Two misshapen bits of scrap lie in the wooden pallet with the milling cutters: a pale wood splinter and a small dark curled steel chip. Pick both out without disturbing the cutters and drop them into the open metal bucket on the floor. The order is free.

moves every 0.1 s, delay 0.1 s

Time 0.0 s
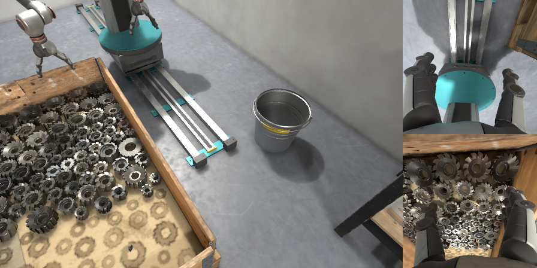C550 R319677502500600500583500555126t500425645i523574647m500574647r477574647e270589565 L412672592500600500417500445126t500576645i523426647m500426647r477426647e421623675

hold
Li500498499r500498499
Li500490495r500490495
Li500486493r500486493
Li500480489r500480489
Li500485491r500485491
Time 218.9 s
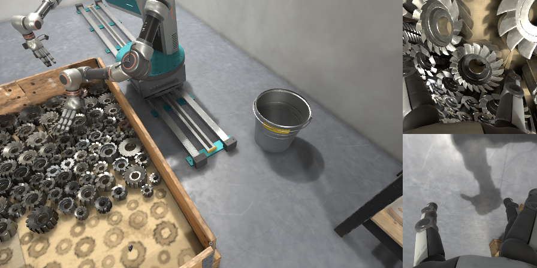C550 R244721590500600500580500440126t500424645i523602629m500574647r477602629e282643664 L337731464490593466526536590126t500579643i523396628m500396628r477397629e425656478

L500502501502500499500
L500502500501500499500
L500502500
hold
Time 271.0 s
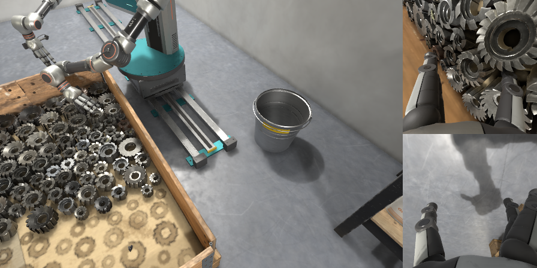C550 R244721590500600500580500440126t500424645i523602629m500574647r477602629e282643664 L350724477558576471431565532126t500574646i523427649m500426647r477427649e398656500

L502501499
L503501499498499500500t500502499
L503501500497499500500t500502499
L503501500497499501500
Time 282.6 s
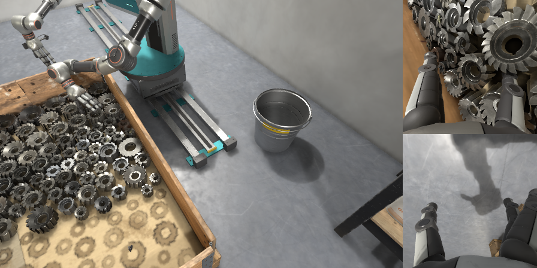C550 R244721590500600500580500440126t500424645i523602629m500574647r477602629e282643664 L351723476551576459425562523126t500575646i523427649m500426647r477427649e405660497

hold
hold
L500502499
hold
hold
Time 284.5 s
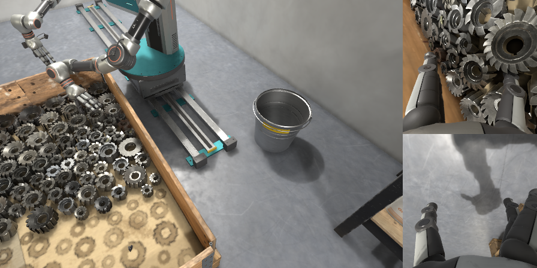C550 R244720590500600500580500440126t500424645i523602629m500574647r477602629e282642664 L351722476552575459426563522126t500577645i523427649m500426647r477427649e404659498

R500496500e500496500 L500496500e499496501
R500492500e500491500 L500492500e499491501
R500491500e500491500 L500491500e499491501
Le500495501
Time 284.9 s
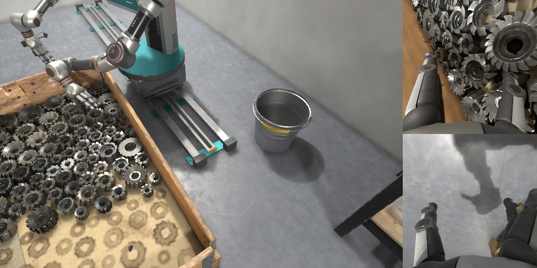C550 R244717590500600500580500440126t500424645i523602629m500574647r477602629e282640664 L351720476552575459426563522126t500575645i523427649m500426647r477427649e404657498

hold
R500500500
hold
hold
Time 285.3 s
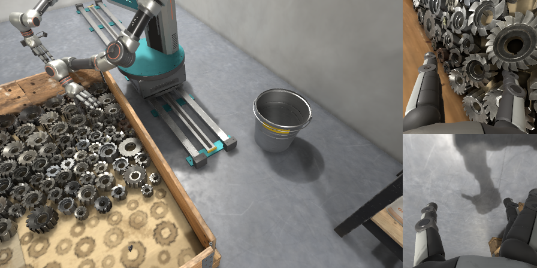C550 R244717590500600500580500440126t500424645i523602629m500574647r477602629e282638664 L351719476552575459426563523126t500575645i523427649m500426647r477427649e404656498

Lt500499501
hold
hold
Lt500499500
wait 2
L499499500502500498500
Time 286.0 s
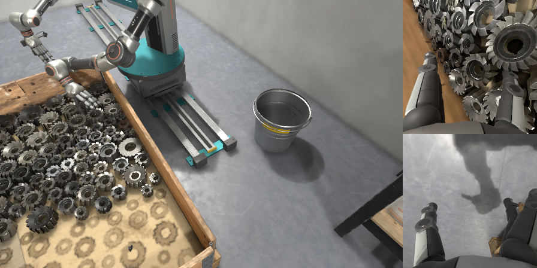C550 R244717590500600500580500440126t500424645i523602629m500574647r477602629e282638664 L351719476552575459426563523126t500576645i523427649m500426647r477427649e404656498

L498498500504501497500e494494498
L498498499506503497500
L498499497509504497500t500501500
L498499496509505497500
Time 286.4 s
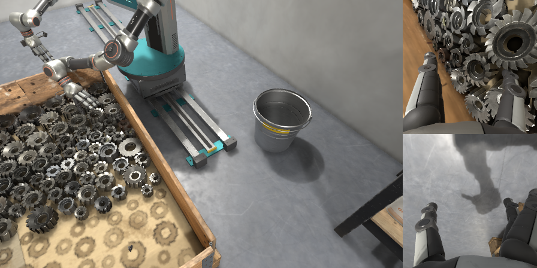C550 R244717590500600500580500440126t500424645i523602629m500574647r477602629e282638664 L351718475554576463430565530126t500575645i523427649m500426647r477427649e402653497

L498499495507506498500
L499500497504504499500
L500500499
hold
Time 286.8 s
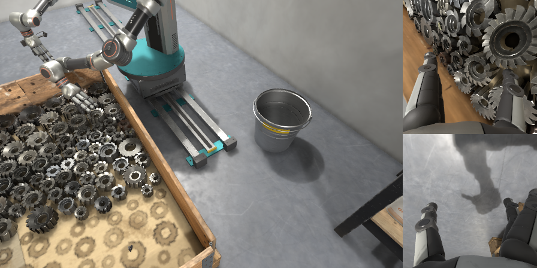C550 R244717590500600500580500440126t500424645i523602629m500574647r477602629e282638664 L350718474554577466434563540126t500576645i523427649m500426647r477427649e401652496

hold
L500500500501501500500
L499501498502506501500
L498501495502511502500
L498501494502514502500
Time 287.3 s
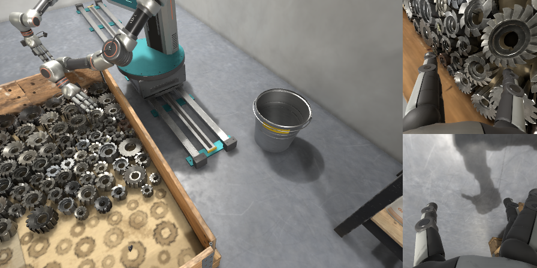C550 R244717590500600500580500440126t500424645i523602629m500574647r477602629e282638664 L350718473551579465436562545126t500576645i523427649m500426647r477427649e404652494

L498501494502514502500
L497501494502514502500
L497501493502514502500e511496486
L496501494502514502500
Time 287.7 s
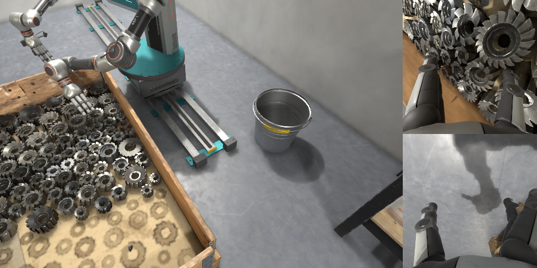C550 R244717590500600500580500440126t500424645i523602629m500574647r477602629e282638664 L348719470540581457445558560126t500576645i523427649m500426647r477427649e409652489

L496501495502514502500
L496501496503514502500
L495501495503514502500
L495501495503514502500
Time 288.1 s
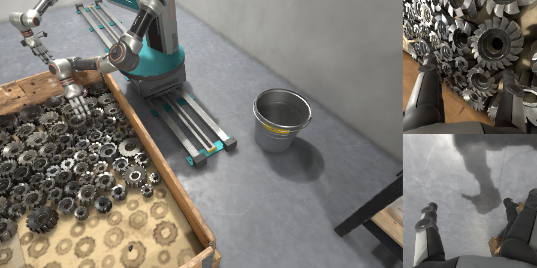C550 R244717590500600500580500440126t500424645i523602629m500574647r477602629e282638664 L346719468529583453457555571126t500576645i523427649m500426647r477427649e412651485

L495501495503514501500
L494501496502514501500
L494502496502514501500e507494490
L494502497503514501500e507493489
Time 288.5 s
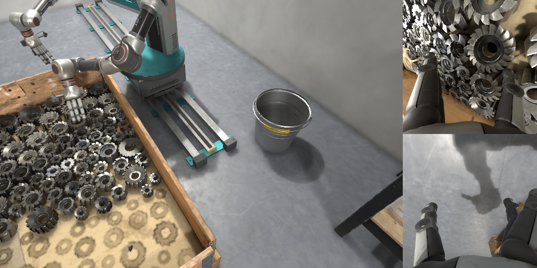C550 R244717590500600500580500440126t500424645i523602629m500574647r477602629e282638664 L343720466516586451474551582126t500576645i523427649m500426647r477427649e416649480

L494502497503514501500
L493501498503514501500
L493501498503514501500
L493501499502514501500
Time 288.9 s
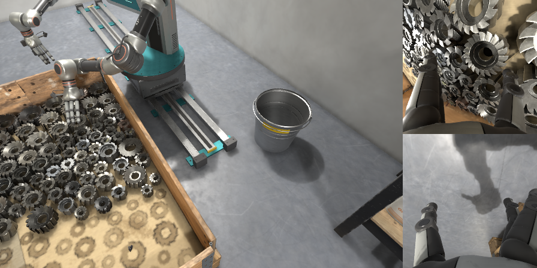C550 R244717590500600500580500440126t500424645i523602629m500574647r477602629e282639664 L341721465506588452490548587126t500576645i523427649m500426647r477427649e418648478

L493501500500514500500
L493501500500514500500
L493501500500514500500e503493494
L493500501500514500500
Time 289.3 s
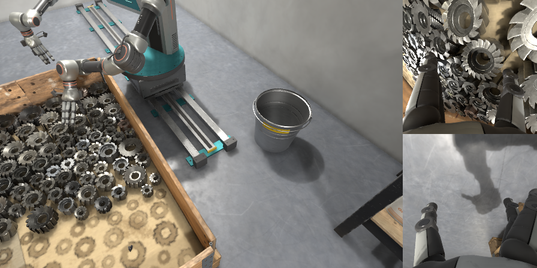C550 R244717590500600500580500440126t500424645i523602629m500574647r477602629e282639664 L337721465495588454509547588126t500576645i523427649m500426647r477427649e420646475

L493500502500513501500
L496501501500508501500
L499500500
hold
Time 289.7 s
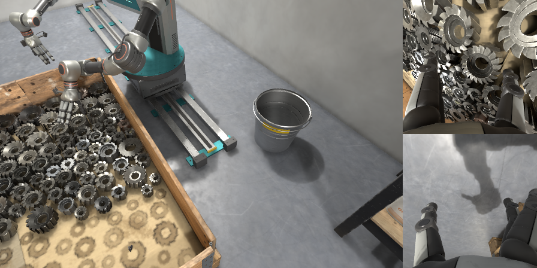C550 R244717590500600500580500440126t500424645i523602629m500574647r477602629e282638664 L334721465487588455525547585126t500576645i523427649m500426647r477427649e421644474

hold
hold
L501502500
L501505501
L501508501
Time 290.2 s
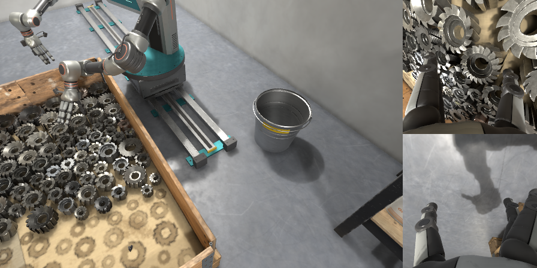C550 R244717590500600500580500440126t500424645i523602629m500574647r477602629e282638664 L335722465487588455525547585126t500576645i523427649m500426647r477427649e422645474

L500510501
L500510501
L500510501
L500509500
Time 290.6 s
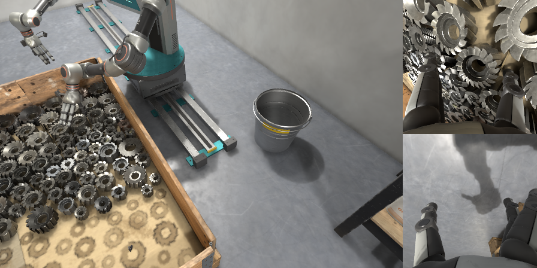C550 R244717590500600500580500440126t500424645i523602629m500574647r477602629e282638664 L335727466487588455524547585126t500576645i523427649m500426647r477427649e421647476

L500507500
L500505500
L500503500
L500502499
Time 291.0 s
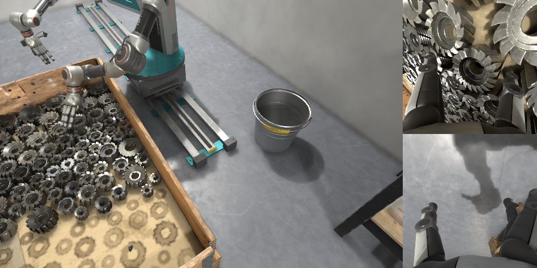C550 R244717590500600500580500440126t500424645i523602629m500574647r477602629e282638664 L335729466487588455525547585126t500576645i523427649m500426647r477427649e421648477

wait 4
Lt500501500
Lt500501500
Lt500501500
Lt500501500
Lt500501500
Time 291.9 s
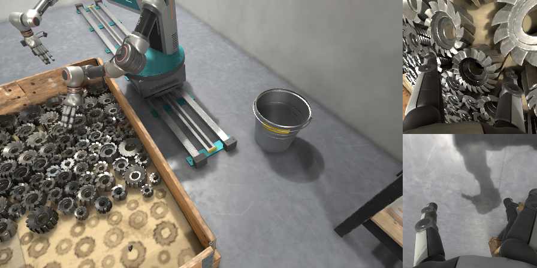C550 R244717590500600500580500440126t500424645i523602629m500574647r477602629e282638664 L335729465487588455525547585126t500578645i523427649m500426647r477427649e421648477

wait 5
Lt500501500
hold
Lt500501500
hold
Lt500501500
hold
hold
hold
L500499500499500500500
L500497501497500501500t500501499
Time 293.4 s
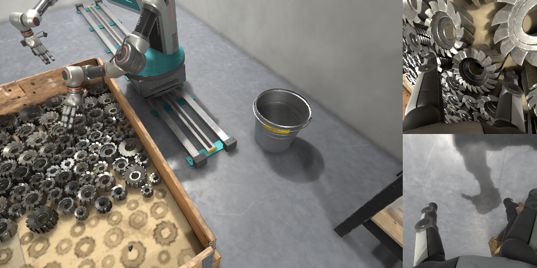C550 R244717590500600500580500440126t500424645i523602629m500574647r477602629e282638664 L335729465487588455525547585126t500579644i523427649m500426647r477427649e421648477

L500497501496500501500
L500498500495500501500t500501499e499499500
L500498500496500501500
L500499500497500501500t500501499
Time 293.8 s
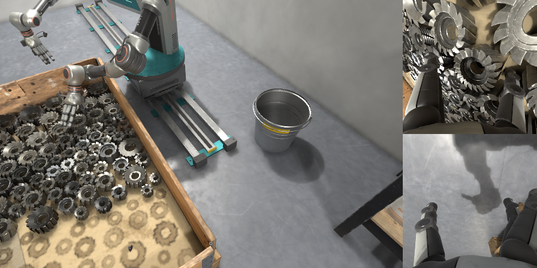C550 R244717590500600500580500440126t500424645i523602629m500574647r477602629e282638664 L335728466485585449524553582126t500580643i523427649m500426647r477427649e421648477

Lt500501499
L500500500
Lt500501499
Lt500501499
Lt500501499
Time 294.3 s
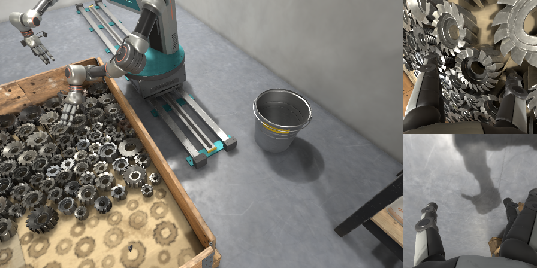C550 R244717590500600500580500440126t500424645i523602629m500574647r477602629e282638664 L335728466485584448523554581126t500581641i523427649m500426647r477427649e421648477

Lt500501499
Lt500501499
Lt500501499
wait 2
L500500499
Lt500499501
hold
Lt500499500
Lt500501500
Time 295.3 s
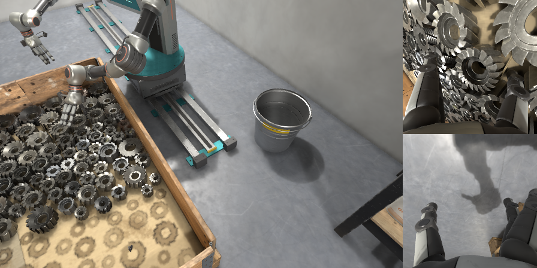C550 R244717590500600500580500440126t500424645i523602629m500574647r477602629e282638664 L335728465485584448523554581126t500583641i523427649m500426647r477427649e421648477

hold
Lt500501500
Lt500501499
Lt500501499
hold
hold
L500500499
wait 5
L500500499
hold
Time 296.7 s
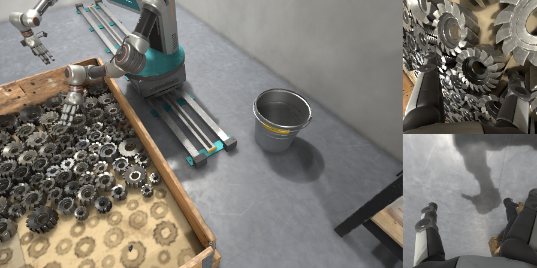C550 R244717590500600500580500440126t500424645i523602629m500574647r477602629e282638664 L335728465485584448523554581126t500584640i523427649m500426647r477427649e421648477

hold
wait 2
L499500499
hold
L500500500
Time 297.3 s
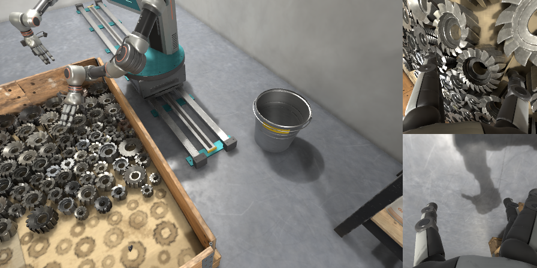C550 R244717590500600500580500440126t500424645i523602629m500574647r477602629e282638664 L334728465485584448523554581126t500584640i523427649m500426647r477427649e421648477

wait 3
Lt500500501
Lt500498501
Lt500501500
hold
Lt500501499
Lt500501499
Lt500501499
hold
hold
L500498500501500500500
L500495500
L500493500501500499500
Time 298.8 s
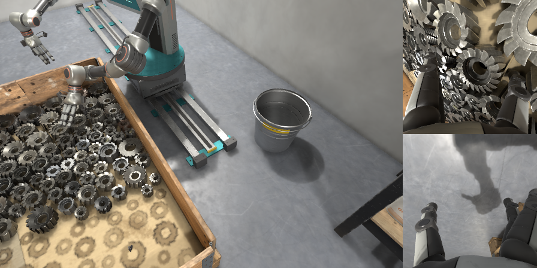C550 R244717590500600500580500440126t500424645i523602629m500574647r477602629e282638664 L334727465485584449523554581126t500585639i523427649m500426647r477427649e421648476

L500491501502500499500
L500490501503500499500
L500491500
L500495500501500500500
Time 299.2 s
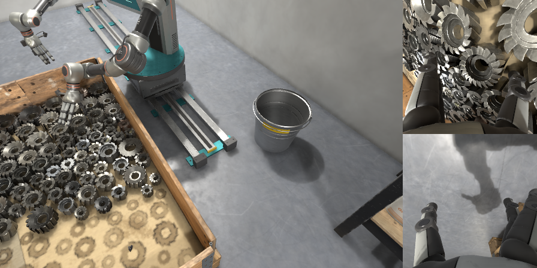C550 R244717590500600500580500440126t500424645i523602629m500574647r477602629e282638664 L335723465486586451524551583126t500585639i523427649m500426647r477427649e422646475

hold
hold
L500500500501500499500t500491506i500498498r500498498
L500500501503500499500i500498498r500498498
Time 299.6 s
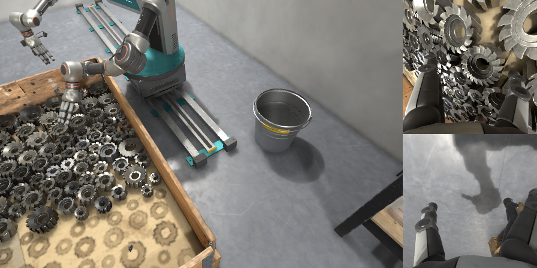C550 R244717590500600500580500440126t500424645i523602629m500574647r477602629e282638664 L335722465486586452524551583126t500585639i523427649m500426647r477427649e422646474

L500500501503500499500i500498497r500498497
L500501501502500499500t500495502i500497497r500497497
L500501501501500500500i500497497r500497497
L500501501
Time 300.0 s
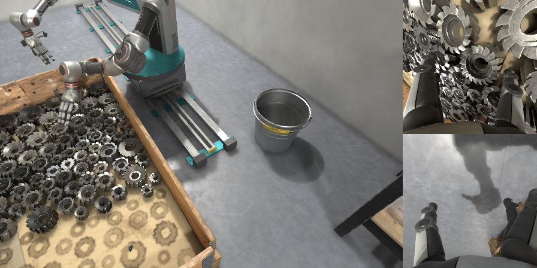C550 R244717590500600500580500440126t500424645i523602629m500574647r477602629e282638664 L335723465487588455525547585126t500576645i523428648m500426647r477428648e422645474

L500501500
L500502500
hold
hold
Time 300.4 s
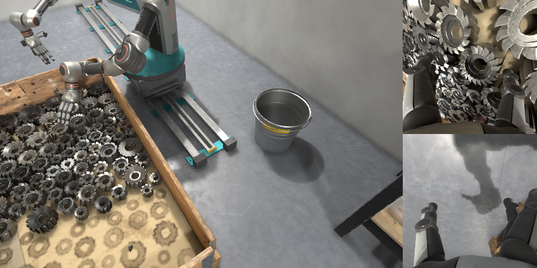C550 R244717590500600500580500440126t500424645i523602629m500574647r477602629e282638664 L335723466487588455525547585126t500576645i523426647m500426647r477426647e422646474

L500500500
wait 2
L501504500e499498499
L501508500
L500509500
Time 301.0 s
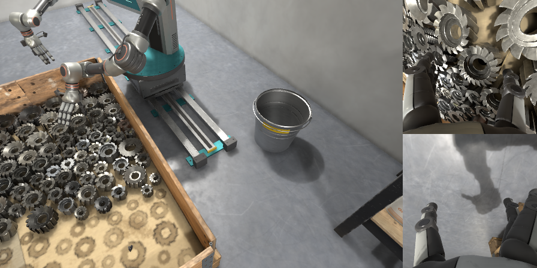C550 R244717590500600500580500440126t500424645i523602629m500574647r477602629e282638664 L335725465487588455525547585126t500576645i523426647m500426647r477426647e421646475

L500509500
L500508500
L500506500
L500504500
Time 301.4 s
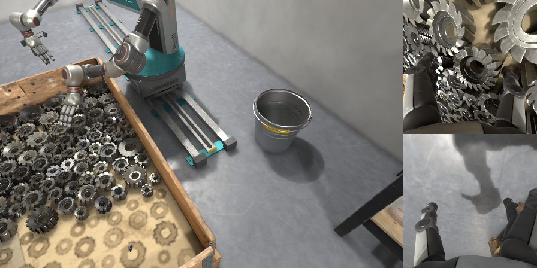C550 R244717590500600500580500440126t500424645i523602629m500574647r477602629e282638664 L335729466487588455525547585126t500576645i523426647m500426647r477426647e421647476

hold
L500501499
hold
hold
